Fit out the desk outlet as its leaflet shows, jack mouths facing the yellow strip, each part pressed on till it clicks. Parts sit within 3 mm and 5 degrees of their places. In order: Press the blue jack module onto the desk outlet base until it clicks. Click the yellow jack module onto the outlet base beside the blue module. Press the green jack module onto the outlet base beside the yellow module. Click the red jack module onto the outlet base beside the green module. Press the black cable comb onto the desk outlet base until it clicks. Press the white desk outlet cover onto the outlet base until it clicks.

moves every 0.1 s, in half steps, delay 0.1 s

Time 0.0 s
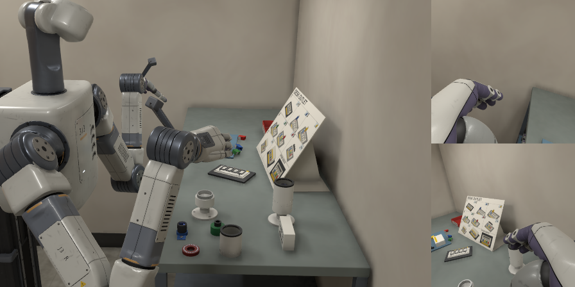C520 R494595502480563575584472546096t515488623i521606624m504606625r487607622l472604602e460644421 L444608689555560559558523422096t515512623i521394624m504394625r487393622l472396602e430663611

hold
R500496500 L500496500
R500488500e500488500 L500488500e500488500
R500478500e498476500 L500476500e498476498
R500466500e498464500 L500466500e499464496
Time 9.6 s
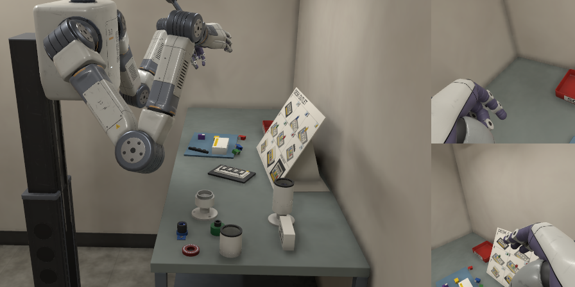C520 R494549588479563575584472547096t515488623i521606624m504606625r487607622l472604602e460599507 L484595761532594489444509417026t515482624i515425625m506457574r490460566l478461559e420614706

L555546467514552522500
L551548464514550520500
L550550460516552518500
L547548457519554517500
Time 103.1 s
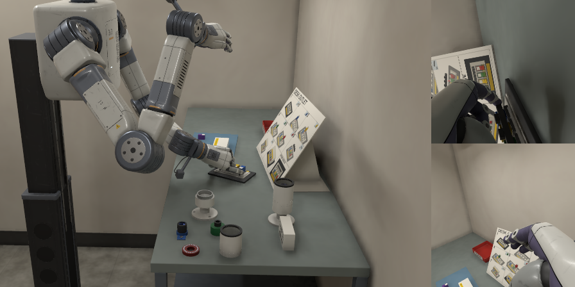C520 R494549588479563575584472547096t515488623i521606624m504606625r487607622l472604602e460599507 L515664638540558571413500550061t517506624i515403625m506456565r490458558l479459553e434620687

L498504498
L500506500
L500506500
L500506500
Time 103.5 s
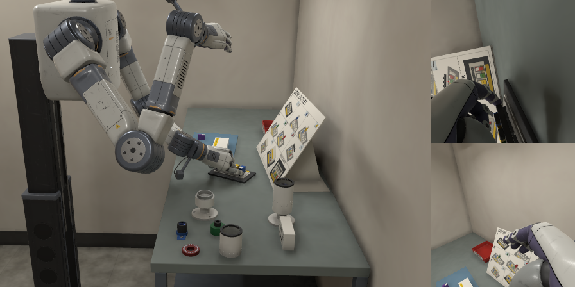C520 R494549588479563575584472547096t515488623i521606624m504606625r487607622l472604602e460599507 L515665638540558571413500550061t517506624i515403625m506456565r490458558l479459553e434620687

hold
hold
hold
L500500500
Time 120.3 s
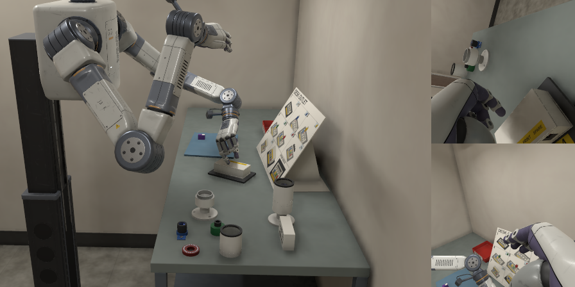C520 R493549588479563575584472547096t515488623i521606624m504606625r487607622l472604602e460599507 L517656644535592480549500587031t515485625i515423626m506456574r490460566l479461559e450592717

L502504500505500507500t500498500
Lt500496500
Li500505499m500500499
Lt500496500i500504500m500501500
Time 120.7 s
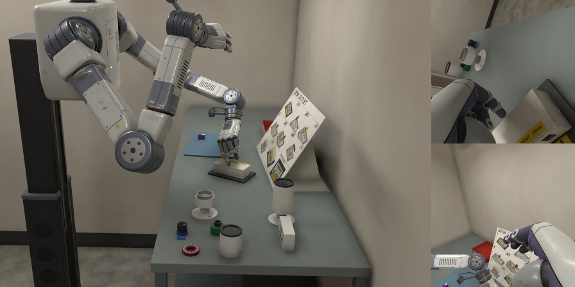C520 R494549588479563575584472547096t515488623i521606624m504606625r487607622l472604602e460599507 L517656644530594483550500587027t515483625i515424626m506456574r490460566l479461559e453591715

L500500500t500497499i500504499m500500499
Lt500493499i500506499m500500497r500500498l500499498
Lt500498500i500502500m500499500r500500501l500499500
Lt500495500i500505500m500500499r500500499l500500499
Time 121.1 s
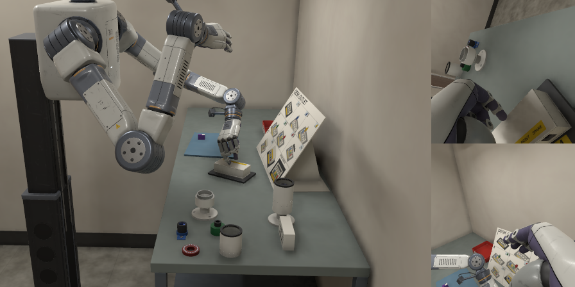C520 R494549588479563575584472547096t515488623i521606624m504606625r487607622l472604602e460599507 L518656644530594483550500587019t515477624i515431625m506457572r490460565l478461558e453591715

Lt500501501i500497501m500500502r500500501l500500501
Lt500501500m500500502
hold
hold
L500508500t500501500
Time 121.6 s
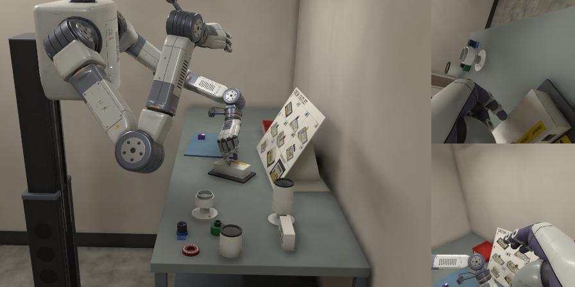C520 R494549588479563575584472547096t515488623i521606624m504606625r487607622l472604602e460599507 L517656644530594483550500587020t515477624i515428626m506457574r490460566l478461559e453591715

L500516500500500502500
L500518500
L500520500
L500526500
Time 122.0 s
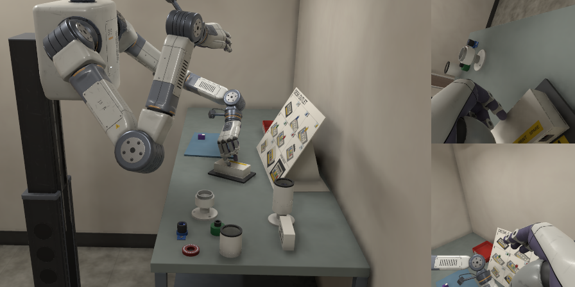C520 R493549588479563575584471547096t515488623i521606624m504606625r487607622l472604602e460599507 L517657644530594482549501587021t515478624i515428626m506457574r490460566l478461559e453592715

L502530500
hold
L504530501502502502500
hold
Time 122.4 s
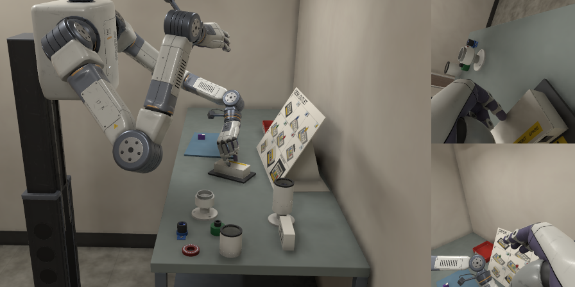C520 R492549588480563575584471547096t515488623i521606624m504606625r487607622l472604602e459599507 L517658644531594482549500587021t514479624i514429625m506457574r490460566l478461559e453592714

Lt502499500
L504528501t502506501i501492500
L502518500t502507501i501491500
L502504500t502509501i501490500
L502496500t503510501i501490501
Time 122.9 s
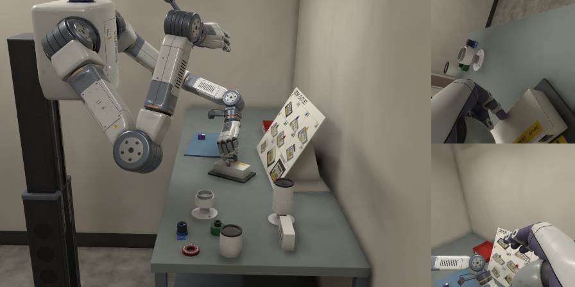C520 R493549588480563575584471547096t515488623i521606624m504606625r487607622l472604602e459599507 L517658644530594483550500587022t514479624i515427625m506456574r490460566l478461559e453592714

L504488501i500499500
L498470500t500501500i500502500
L493454503t498505500i499496500e502476519
L486442507t498516499i499483500
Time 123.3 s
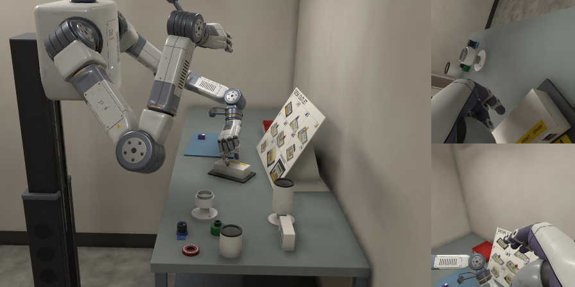C520 R494549588479563575584472547096t515488623i521606624m504606625r487607622l472604602e460599507 L517655644529594483550500587035t517488625i515420625m506456574r490460566l478461559e453591715

L481434512t499524498i500476499
L469428518i501481498
L460422524i501491498
L458428523
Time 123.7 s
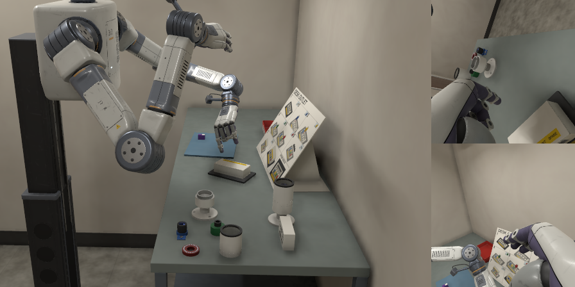C520 R494549588479563575584472547096t515488623i521606624m504606625r487607622l472604602e460599507 L513642646530594483550500587068t515509624i515396624m506456574r490460566l478461559e451585722

L463440518
L473456512
L484470509
L492484506
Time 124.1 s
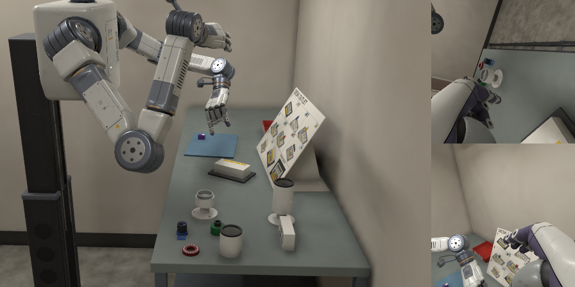C520 R493549588479563575584471547096t515488623i521606624m504606625r487607622l472604602e460599507 L505629651530594483550500587070t515512623i516398625m506456574r490460566l478461559e445578730

hold
hold
hold
hold
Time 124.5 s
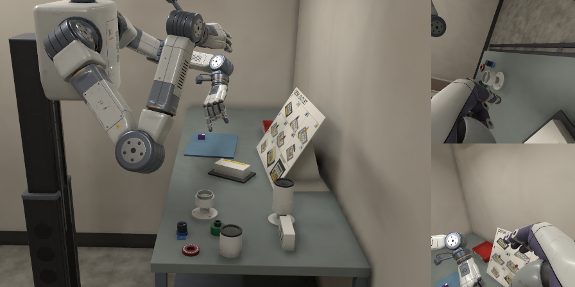C520 R494549588479563575584472547096t515488623i521606624m504606625r487607622l472604602e460599507 L504626651529594483550500587070t515512623i516398625m506456574r490460566l478461559e444576731

hold
hold
hold
hold
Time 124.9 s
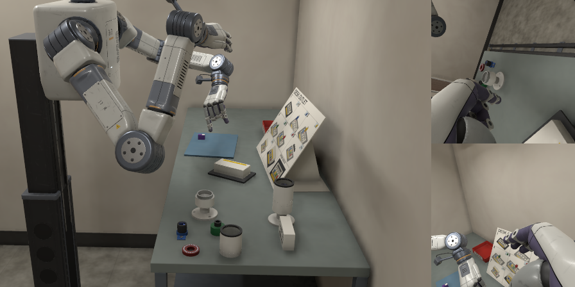C520 R494549588479563575584472547096t515488623i521606624m504606625r487607622l472604602e460599507 L504627651529594483550500587070t515512623i516398625m506456574r490460566l478461559e444576731

hold
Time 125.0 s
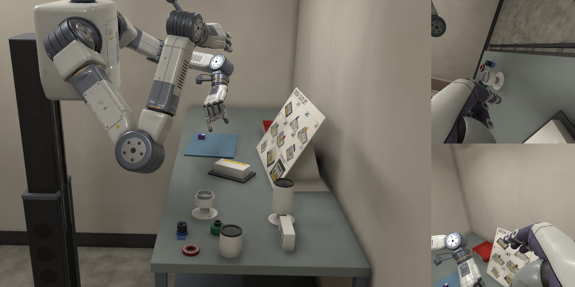C520 R494549588479563575584472547096t515488623i521606624m504606625r487607622l472604602e460599507 L504627651529594483550500587070t515512623i516398625m506456574r490460566l478461559e444576731

hold
hold
hold
hold
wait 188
done
